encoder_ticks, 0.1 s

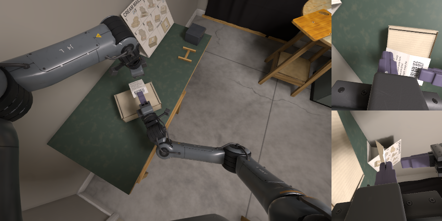R joints 28 12 -80 92 57 -25 -72, 550 70 182, 96 27 -3, 3 1 100, 0. L joints 102 12 -112 71 -63 5 71, 642 56 229, 29 -8 -96, -95 -17 -27, 0. Torso joints 639. Base. Head -8 68. Camera 216 -8 767, 37 -5 -93, -14 -99 0
2363,2180,1143,3094,2696,1759,1234,0,3210,2179,774,2860,1330,2104,2861,0,639,0,0,2048,1957,2822

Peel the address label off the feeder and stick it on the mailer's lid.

2363,2181,1144,3095,2696,1758,1234,0,3216,2146,724,2808,1285,2135,2895,0,638,0,0,2048,1957,2822
